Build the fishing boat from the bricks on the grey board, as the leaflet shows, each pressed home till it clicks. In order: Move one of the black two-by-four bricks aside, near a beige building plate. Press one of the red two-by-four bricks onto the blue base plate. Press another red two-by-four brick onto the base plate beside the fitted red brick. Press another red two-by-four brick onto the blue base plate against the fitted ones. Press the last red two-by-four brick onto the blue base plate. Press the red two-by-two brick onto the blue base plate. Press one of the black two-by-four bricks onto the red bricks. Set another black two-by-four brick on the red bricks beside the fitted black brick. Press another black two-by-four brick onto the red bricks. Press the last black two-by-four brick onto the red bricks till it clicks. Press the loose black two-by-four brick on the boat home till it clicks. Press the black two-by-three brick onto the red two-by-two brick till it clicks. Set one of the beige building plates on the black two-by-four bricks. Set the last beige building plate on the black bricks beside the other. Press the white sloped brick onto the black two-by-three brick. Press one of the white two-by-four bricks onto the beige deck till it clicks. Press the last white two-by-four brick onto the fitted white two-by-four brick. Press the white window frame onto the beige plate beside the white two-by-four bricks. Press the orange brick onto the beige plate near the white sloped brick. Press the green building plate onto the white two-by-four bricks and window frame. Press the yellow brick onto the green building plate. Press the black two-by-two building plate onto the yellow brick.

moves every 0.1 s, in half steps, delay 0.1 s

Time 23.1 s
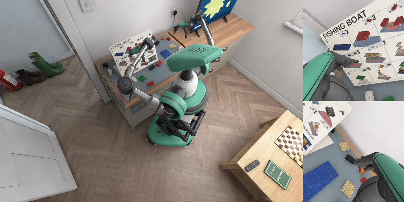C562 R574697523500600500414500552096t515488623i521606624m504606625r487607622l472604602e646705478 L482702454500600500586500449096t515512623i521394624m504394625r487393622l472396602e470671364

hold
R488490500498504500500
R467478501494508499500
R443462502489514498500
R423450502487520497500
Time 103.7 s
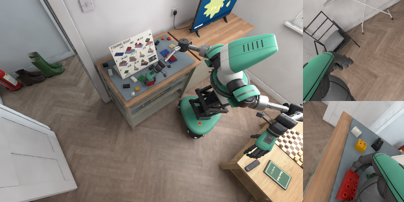C562 R511755430500600499410500456060t515507625i524582626m506582626r490541566l479539560e583714510 L655697286500600500556500583096t515512623i521394624m504394625r487393622l472396602e739685335

Rt501515499i499497500m500497499r500500497l500500497
Rt501513499i499495500m500495499
R500492500t500513499i500492500m500493499r500500497l501500497
R500482500i500491499r500500497
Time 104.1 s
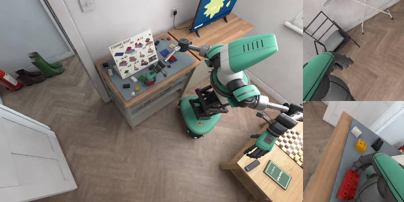C562 R511755430500600499410500456059t515510624i524584626m506584625r490540563l479539556e583713510 L655697286500600500556500583096t515512623i521394624m504394625r487393622l472396602e739685335

R500464500r500500497l501501498
R502454500i499492499r500500497l500500498
R502468500
R500488500t501514499i499493500r500501497l500500498
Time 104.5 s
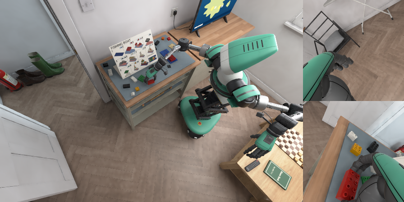C562 R511747430500600499410499456059t515509624i524583625m506583625r490540559l479540554e582711510 L655697286500600500556500583096t515512623i521394624m504394625r487393622l472396602e739685335

hold
hold
R507482513500498500500r499501499l500501499
R515468532
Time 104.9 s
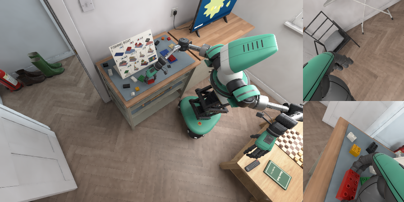C562 R512745432500600500410499456059t515509624i524583626m506583625r490542557l479540552e583711511 L654697286500600500556500583096t515512623i521394624m504394625r487393622l472396602e739685335

R528466564500498500500
R540476592500496500500r500501499l500501499
R548484613500494500500
R554490622500494500500
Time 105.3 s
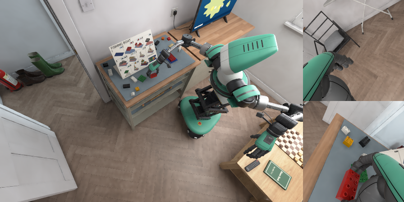C562 R519740449499600500412499453059t515509624i524583626m506583625r490542556l478541551e595707525 L655697286500600500556500583096t515512623i521394624m504394625r487393622l472396602e739685335

R557494627500494498500
R555496627500492498500
R555498627500492498500
R555500627500494498500
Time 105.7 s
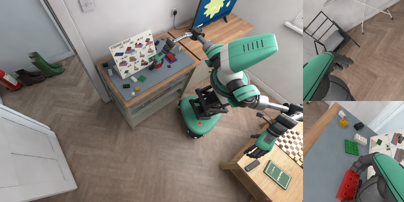C562 R531740476499600499414499449059t515509624i524583626m506583625r490543556l478542551e619699540 L655697286500600500556500583096t515512623i521394624m504394625r487393622l472396602e739685335

R555498627502494500500e610466526
R555498626502494500500
R555500626500494498500
R555502626500494498500
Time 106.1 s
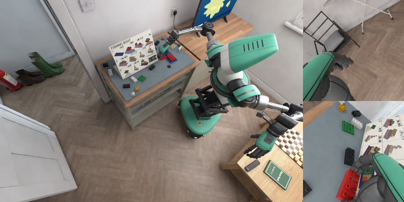C562 R542740503499600500416499445059t515509624i524583626m506583625r490543556l478542551e641692544 L655697286500600500556500583096t515512623i521394624m504394625r487393622l472396602e740685335

R551500618502494498500
R547502607502494500500
R534514577
R522524547
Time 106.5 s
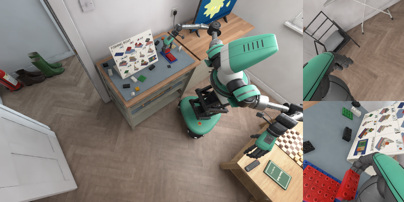C562 R551741525499600500418499442059t515509624i524583626m506583625r490543556l478542551e654691543 L655697286500600500556500583096t515512623i521394624m504394625r487393622l472396602e740685335

R509520523502498498500
hold
R500500498
hold
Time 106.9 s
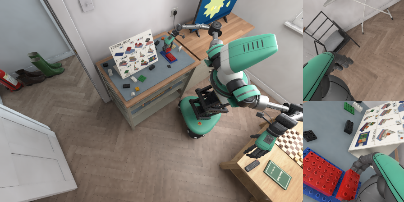C562 R553744528500600500419500441059t515509624i524583626m506583625r490543556l478542551e654692543 L655697286500600500556500583096t515512623i521394624m504394625r487393622l472396602e740685335

R500500500498500500500t502518498i500491499m500491498
R498504502488502500500t503531495i499485498m499485497r500500501l500500501
R495510505480504500500t504541491i498479497m499480495
R497522505486502501500t503541490
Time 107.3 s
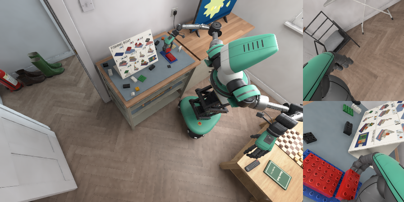C562 R552745528500600492418495443058t516510625i524582625m506582625r490542557l478542551e654693543 L655697286500600500556500583096t515512623i521394624m504394625r487393622l472396602e740685335

R500532502t503542489i498478496m500479494r500501499
R502530500l500500499
R500524500
R500518500
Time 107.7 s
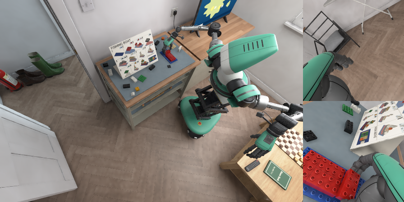C562 R552751528499600490418494443057t516510625i523582625m506582625r490543556l478542551e653694543 L655697286500600500556500583096t515512623i521394624m504394625r487393622l472396602e740685335

R500512500
hold
R500502498
R499502496
